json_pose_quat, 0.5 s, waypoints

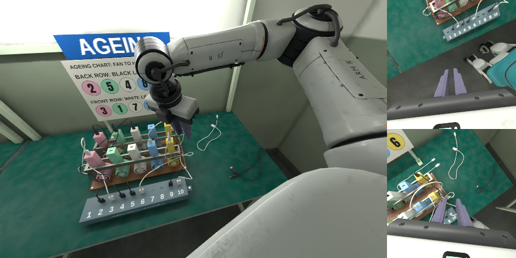R 436 -183 256, 16 -27 -95, -87 -49 -1, 28. L 330 292 340, 0 0 -100, -56 -83 0, 14. Base. Head -31 42. Camera 142 -43 566, 63 -39 -67, -52 -85 0
{"right": {"position": [0.436, -0.183, 0.256], "rotation": [0.077, 0.853, -0.498, 0.139], "gripper": 0.028}, "left": {"position": [0.330, 0.292, 0.340], "rotation": [0.001, 0.957, -0.291, 0.002], "gripper": 0.014}, "base": [0.000, 0.000, 0.000], "head": [-0.546, 0.734]}

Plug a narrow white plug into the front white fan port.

{"right": {"position": [0.441, -0.299, 0.229], "rotation": [-0.002, 0.657, -0.754, -0.001]}, "left": {"position": [0.329, 0.292, 0.340], "rotation": [0.000, 0.957, -0.291, 0.001]}, "head": [-0.547, 0.735]}
